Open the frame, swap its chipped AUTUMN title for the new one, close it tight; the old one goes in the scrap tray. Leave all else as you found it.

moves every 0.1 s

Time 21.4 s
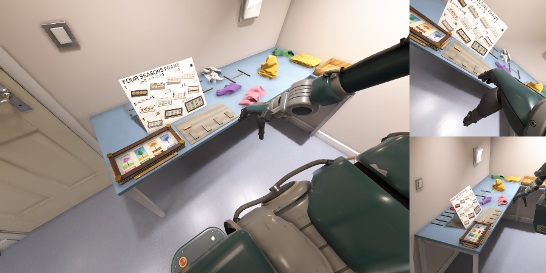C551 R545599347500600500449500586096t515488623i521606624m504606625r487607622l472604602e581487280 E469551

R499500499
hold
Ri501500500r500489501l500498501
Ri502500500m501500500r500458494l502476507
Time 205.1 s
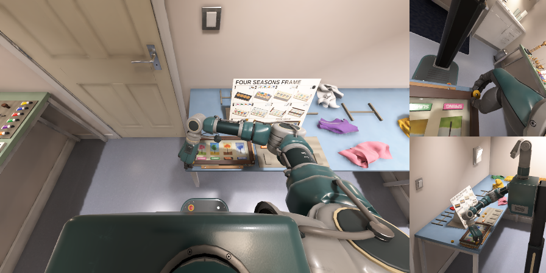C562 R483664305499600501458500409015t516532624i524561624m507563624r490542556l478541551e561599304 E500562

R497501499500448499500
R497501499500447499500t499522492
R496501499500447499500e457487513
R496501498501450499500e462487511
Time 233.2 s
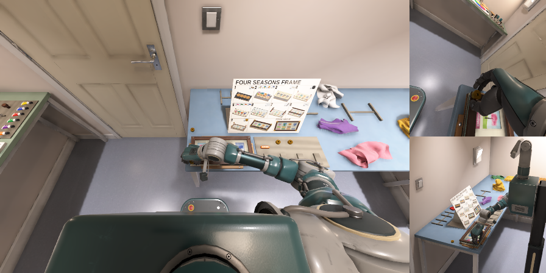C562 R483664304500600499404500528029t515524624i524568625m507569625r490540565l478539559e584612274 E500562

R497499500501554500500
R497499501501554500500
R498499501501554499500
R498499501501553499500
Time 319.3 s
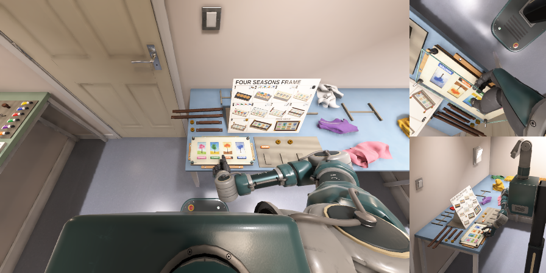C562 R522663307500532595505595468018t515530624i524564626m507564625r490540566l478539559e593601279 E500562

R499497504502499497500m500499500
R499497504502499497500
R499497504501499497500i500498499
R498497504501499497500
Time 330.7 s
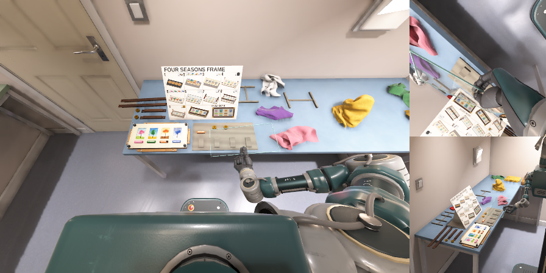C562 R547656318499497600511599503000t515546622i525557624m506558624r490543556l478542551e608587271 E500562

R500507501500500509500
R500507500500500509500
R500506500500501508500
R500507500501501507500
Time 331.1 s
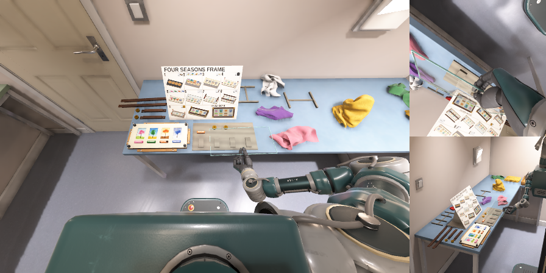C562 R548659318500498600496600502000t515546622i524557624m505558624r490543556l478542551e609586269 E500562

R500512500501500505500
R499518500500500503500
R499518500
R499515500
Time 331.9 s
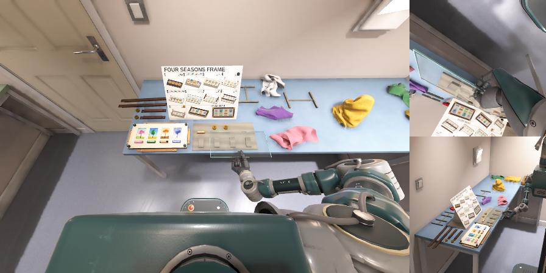C562 R548672319501497600491600503000t515546622i522557624m505558624r490543556l478542551e605593269 E500562

R499506499i497478489
R499502499
hold
hold
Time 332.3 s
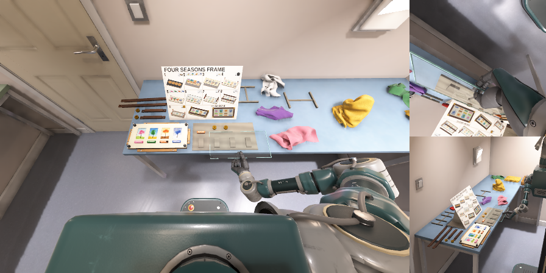C562 R548674319501497600491600503000t514546622i523557624m505558624r490543556l478542551e604593270 E500562

R500500499t509531481i497484492m500484491
Rt503511496i499494498m500494498
Rt500499500i501500500m499500500
Rt500499500i501501500m498501500
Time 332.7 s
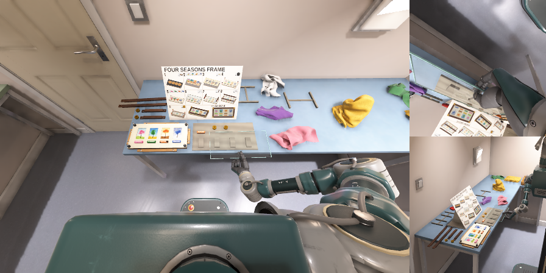C562 R548674319501497600491600503000t514544623i522557624m506559625r490543556l478542551e604593270 E500562

Rt500499500i500502500m499502500
Rt500499500i500503500m500502500
Rt500493500i501506500m500506500r500499501l500499501
Rt501484501i501509501m500511501r500499502l501498504
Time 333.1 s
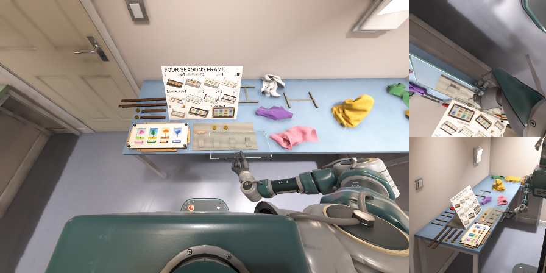C562 R548674319501497600491600503005t514541623i522560624m505561624r490543556l478542551e604593270 E500562

Rt502483501i501509501m501513501r500498506l500499503
Rt501490501i501510502m501512502r500499504l501498505
Ri501510501m501510501r500497504l500500503
Ri501510502m501509502r500498503l500500503
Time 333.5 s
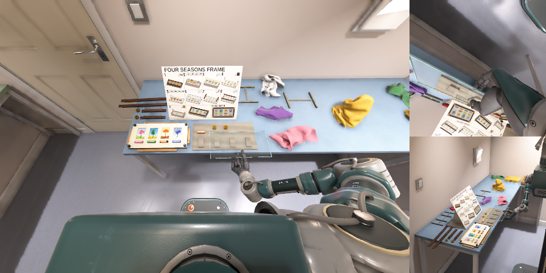C561 R548673319501497600491600503026t515526624i523565624m506569624r490540561l478540556e604593271 E500562

Ri502511502r500499503l500500502
Rr500500502
Ri501507501m501502501l501500501
Rr500501502l501500501
Rm500500501
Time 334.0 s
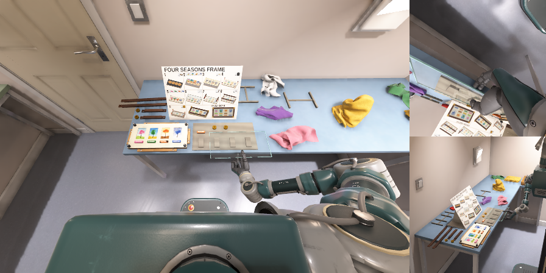C561 R548674318501498600491600502032t515526624i524572625m507575625r490539565l479540558e604593271 E500562

R499501499i501504501m500499501
R499502494i500503501m500498501l500499501
R499502488i500498500m500497501
R499501482i499493499m499495499
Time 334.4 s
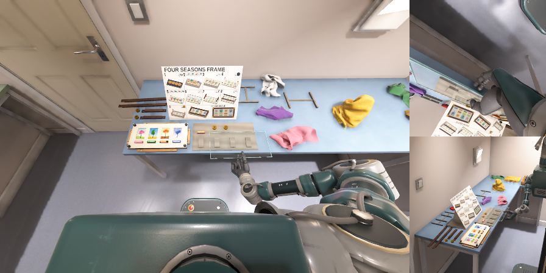C562 R548674315501497600491600503033t515526624i524575626m507573626r490540566l479539560e604594269 E500562

R499499477i499493499m499495499
R499495476m500496499
R499487483i500498500m500498500
R499478492i500499500
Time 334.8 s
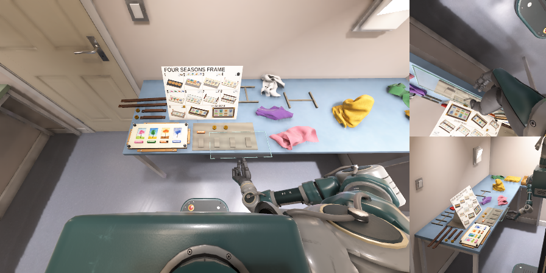C562 R548672307501497600491600503027t515526624i524568625m506568625r490540566l479539560e606594266 E500562

R499470498
R499467499e512481498
R499473499
R499482500
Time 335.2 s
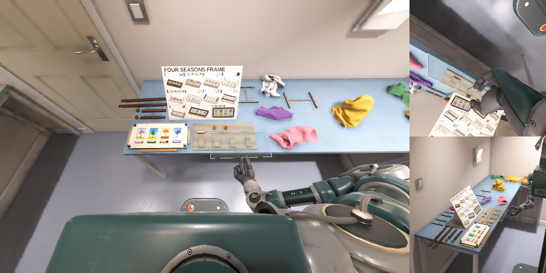C562 R548660306500498600491600502026t515526624i524568625m506568625r490540566l479539560e610587264 E500562

R499490500
hold
hold
R499500499
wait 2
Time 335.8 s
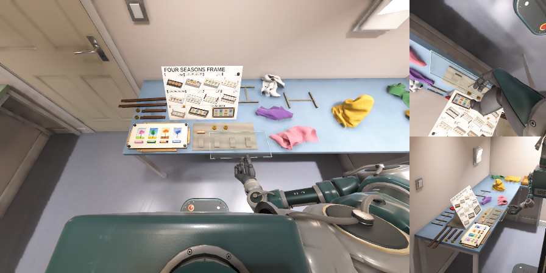C562 R548657306501497600491600503026t515526624i524568625m506568625r490540566l479539560e611586264 E500562

Rt500499500i500502500m500499499
Rt500491502i499511502m499491494
Rt500478502i497525502m499481478
Rt500468500i494531499m499479463
Rt500471497i493526496m500488461
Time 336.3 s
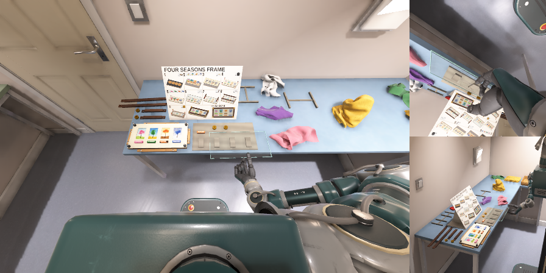C562 R548657306501497600491600503049t515506626i521592628m505548603r490540566l479539560e611586264 E500562

Ri495514496m500495476
Ri497505498m501499487
Rm501499494
hold
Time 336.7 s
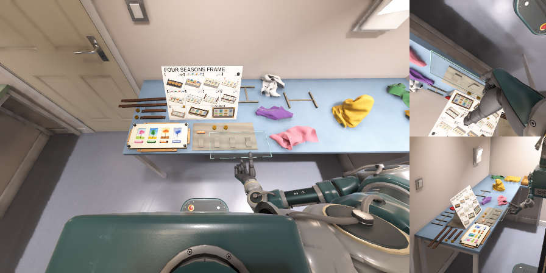C562 R548657306501497600491600503071t515488623i516605624m506544576r490540566l479539560e611586264 E500562

hold
hold
R498497502495502501500t500509501i499490501
R495494505489504502500t500514501i499484500
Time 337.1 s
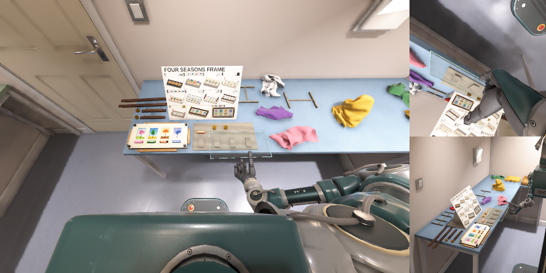C562 R548657307503503600490599498063t515493624i515599625m506544574r490540566l479539560e611585264 E500562

R492490510482506504500t500514499i500484496
R490487515475509505500t500511494i500487488
R489486516472510505500t500511488i501488484
R488486515472509505500t501511485i501490488
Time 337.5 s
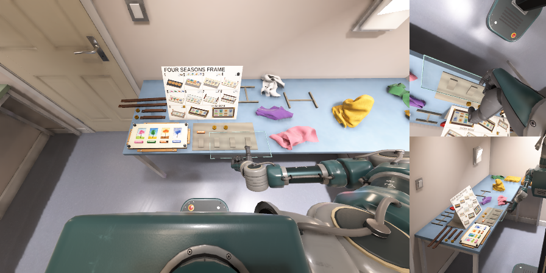C562 R544653313514539591481591464036t515510616i515579611m506544574r490540566l479539560e612579270 E500562

R489486516472509505500t501510488i502490494
R490486516472510505500t501512493i501490499e493478528
R490487517472510505500t501510497i501495500
R489488518470511505500t501510499i500495500
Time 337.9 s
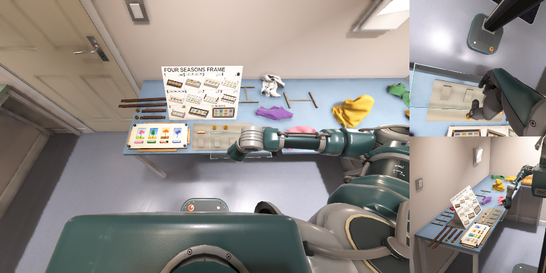C562 R541649319521573565467567434018t517524606i517569608m506544574r490540566l479539560e609571282 E500562

R485489518470513507500t500503499i501495498m500500499l500500499
R478490516476518509500t500496500i501497500m499500500l501500500
R471493513483524509500t500499500i500498500m499500500
R464497508490529509500t501502500
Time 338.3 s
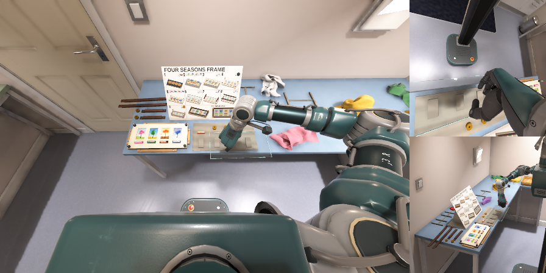C562 R530646324523592531438538432015t517524606i518565608m506544574r490540566l479539560e601570292 E500562

R458500504494533510500
R456502503496534510500t500504499i500496499m501500500e488512508
R456502503497534509500t501512495i503487494m501500498r500500498l500500498
R456502503497534509500t500501500i500501500m501500500r500500501l499500500
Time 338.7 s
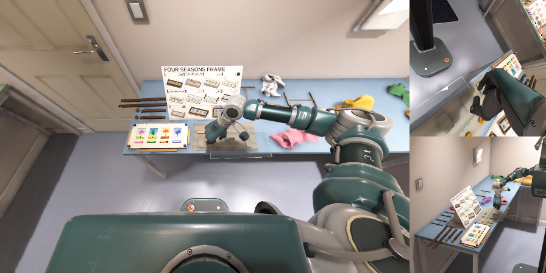C562 R511646325521597513408524470002t518533604i519558605m506543573r490540565l479539559e595575296 E500562

R455502502497535510500m500500501r500500501
R456503502497535510500i498508503r500500501l500500501
R456504503497534509500
R455507504499534508500
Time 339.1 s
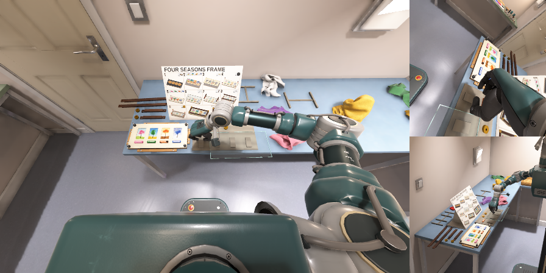C562 R492648327511599498403511519010t518529606i518565607m506543574r490540566l479539560e588583298 E500562

R454511505501535506500
R454516505502536504500
R453519506503536502500
R453520507504536502500e447540494
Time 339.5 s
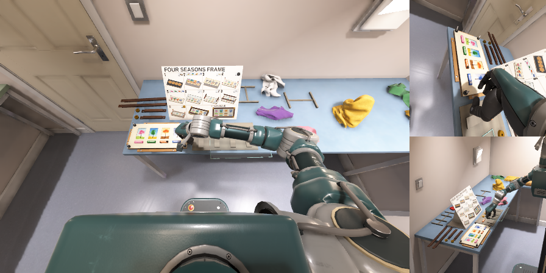C562 R472655329505600495426507566011t518529606i518565607m506543574r490540566l479539560e572600298 E500562

R453520507504536502500e442536491
R454520508504536502500e436533488
R455520507503536501500e432527485
R457519506503534501500e432519484
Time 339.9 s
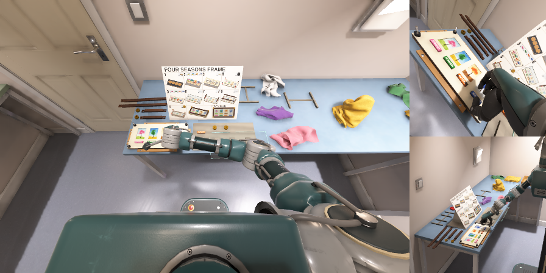C562 R453664333501600497470504595011t518529606i518565607m506543574r490540566l479539560e546613294 E500562

R461517506503530501500e437506491
R471512504503522500500e453496500
R482507502503514500500e470492504
R492503501502507500500e485492505
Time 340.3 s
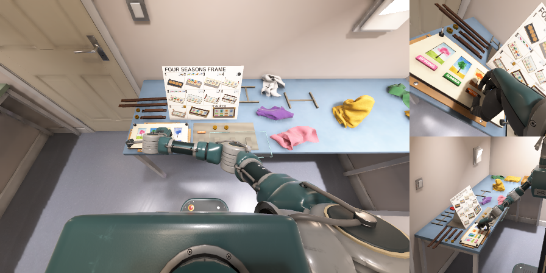C562 R442669335500600500498500600011t518529606i518565607m506543574r490540566l479539560e526613292 E500562

R497501500501503500500e494494505
hold
R500500499500500500500
hold
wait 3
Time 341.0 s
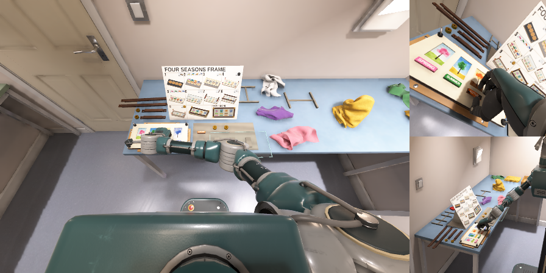C562 R442669335500600500500500600011t518529606i518565607m506543574r490540566l479539560e524612293 E500562

R501503500
R502507501
R501509501
R500508500
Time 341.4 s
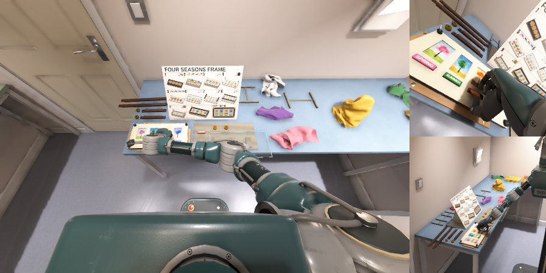C562 R442672336500600500500500600011t518529606i518565607m506543574r490540566l479539560e524612293 E500562

R500507500
R500506499
hold
R500501499
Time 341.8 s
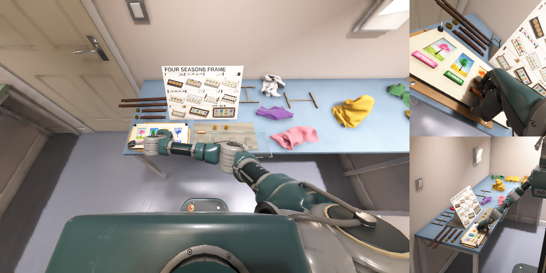C562 R442674336500600500500500600011t518529606i518565607m506543574r490540566l479539560e523613292 E500562

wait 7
Rt500504500i501495500
hold
Rt500504500
Ri500495500
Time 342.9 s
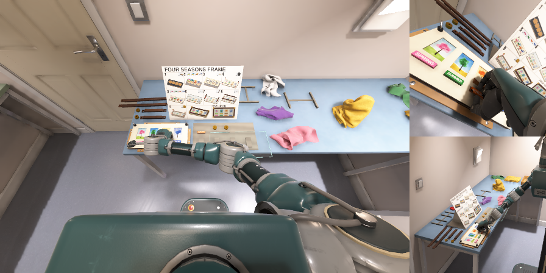C562 R442674336500600500500500600005t518532606i518561607m506543574r490540566l479539560e523613292 E500562

Rt500502500
Rt500502500i500495500
Rt500503500i500501500
R501500499t500499500i500499500
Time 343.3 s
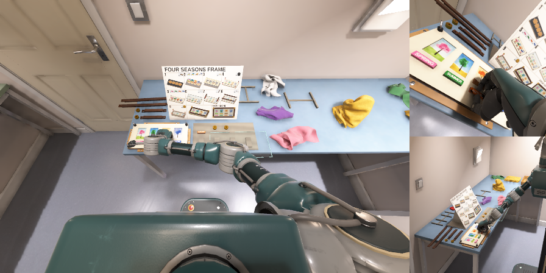C562 R442674336500600500500500600001t518534606i518558608m506543574r490540566l479539560e523613292 E500562

Rt500501499i500497498m500500498r500500498l500500498
R500501499t500502499i501495498m500500497r500500497l501500497
Rt500503499m500500497r500500497
R500501499m500500497r500500497l501501497
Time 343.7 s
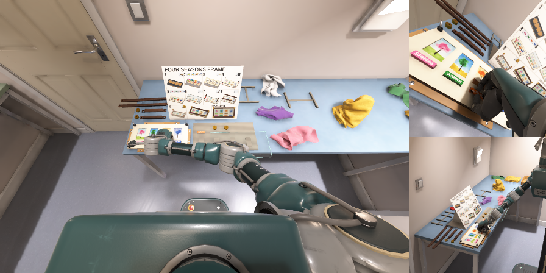C562 R443674336500600500500500600001t518534606i519557608m506543571r490540563l479539557e523613292 E500562

Ri501496498m500500497r500500497
Rm500500497r500500497l500500498
Rm500500497r500500497l500500498
hold
Rt500503499m500500497r500501498l500501498
hold
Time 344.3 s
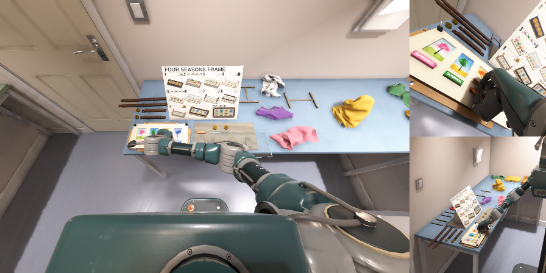C562 R443675336500600500500500600001t518534606i519557608m507544566r491540559l479540553e524613292 E500562

hold
Rm500501498r499501499l500501499
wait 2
R499497499500499500500
R498491499
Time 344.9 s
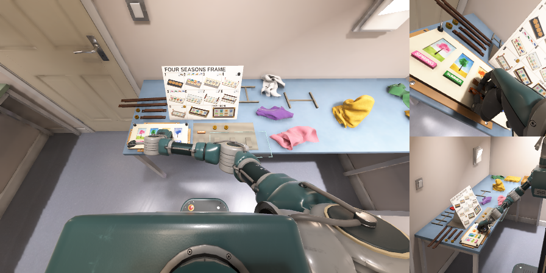C562 R443674336500600500499500600001t518534606i519557608m507545564r490541558l478541552e524613292 E500562

R499480499
R499471499e504489513
R500465499t501504498r500501499e504482520
R500464499e503484517
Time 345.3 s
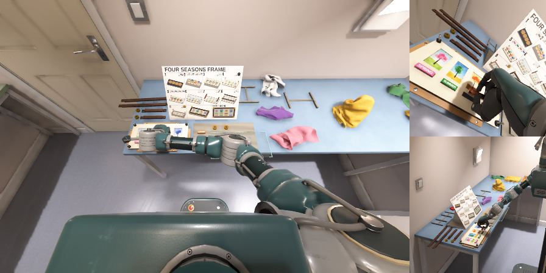C562 R442663336500600500499500600001t517534606i519557608m507545564r490542557l478541552e525609297 E500562

R500471499e502489511
R500481499e501490510
R500490499e500490509
R500496499e500492507
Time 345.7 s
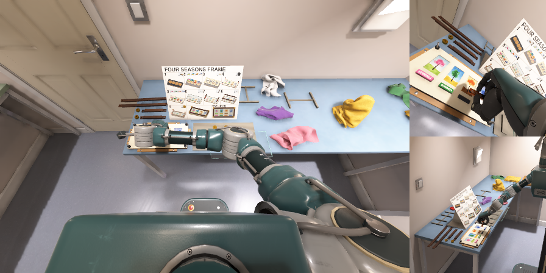C562 R442654336500600500499500600001t518534606i519557608m507545564r490542557l478541552e526604302 E500562

Re500495504
hold
hold
R508500498500498500500
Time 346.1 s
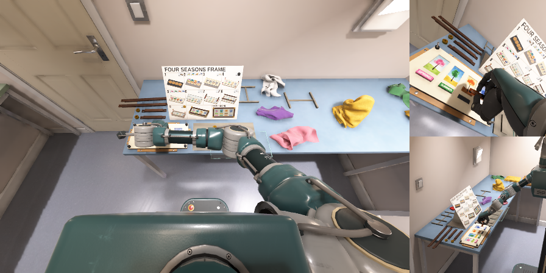C562 R443654335500600500499500600001t518534606i519557608m507545564r490542557l478541552e526603303 E500562

R518499497500496500500
R531499496500494500500
R542499495500492500500
R550499494500490500500e558495502
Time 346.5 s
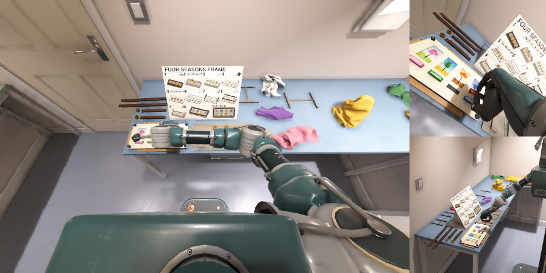C562 R458653334500600500489500599001t518534606i519557608m507545564r490542557l478541552e541604303 E500562

R553498494500489500500e562490500
R554498494500489500500e562487495
R553498494500489499500e561485490
R553498494500489499500e560482486
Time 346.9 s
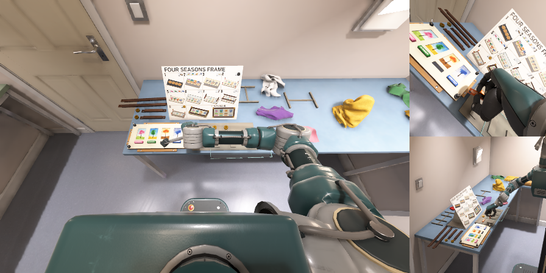C562 R481652332500600501472499596001t518534606i519557608m507545564r490542557l478541552e568599301 E500562

R553499494500489500500e559479481
R553499494499489500500e557476477
R553498494499490500500e554472474
R552498494500490500500e550470471
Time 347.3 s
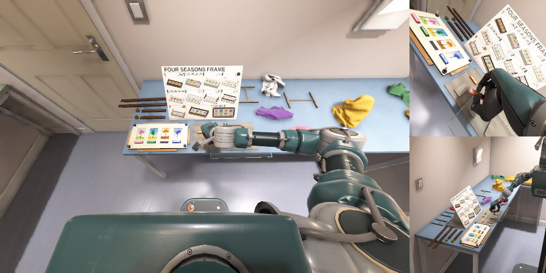C562 R504652330500600500457500590001t518534606i519557608m507545564r490542557l478541552e592588291 E500562

R552498494500489499500e546468468
R550499494500489499500e540468467
R545499495500491500500
R533499496500494500500
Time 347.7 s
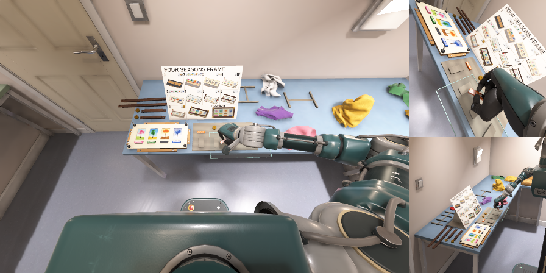C562 R523651328500600500445500584001t518534606i519557608m507545564r490542557l478541552e609575278 E500562

R521499498500496500500
R509500499
R503500499499499500500
hold
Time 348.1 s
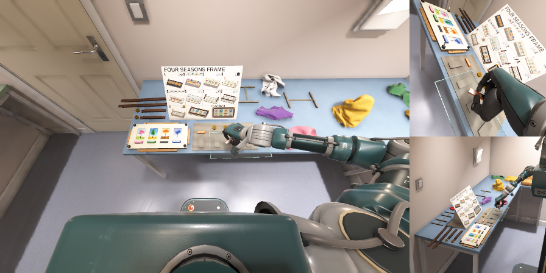C562 R529651327500600500442500581001t518534606i519557608m507545564r490542557l478541552e613572274 E500562

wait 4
R498499499
hold
hold
hold
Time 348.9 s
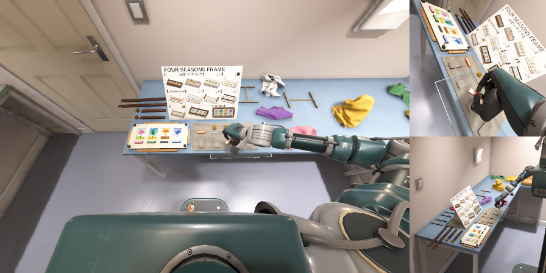C562 R529651327500600500442500581001t518534606i519557608m507545564r490542557l478541552e613572274 E500562

B502499500
Rt501505497i500497499 B507495500
R499500500 B514489500
B522482500
